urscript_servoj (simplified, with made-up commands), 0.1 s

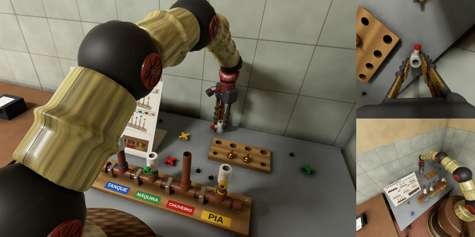R joints 31 57 20 48 0 55 36, 704 -403 50, 0 0 -100, 92 39 0, 31. Torso joints 264. Base. Camera -118 -166 638, 82 -4 -57, -4 -100 2
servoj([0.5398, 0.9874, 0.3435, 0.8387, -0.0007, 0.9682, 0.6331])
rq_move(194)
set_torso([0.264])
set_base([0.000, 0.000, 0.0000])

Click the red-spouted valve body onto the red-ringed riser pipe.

servoj([0.5393, 0.9838, 0.3437, 0.8409, -0.0004, 0.9702, 0.6334])
rq_move(255)
set_base([0.000, 0.000, -0.0002])
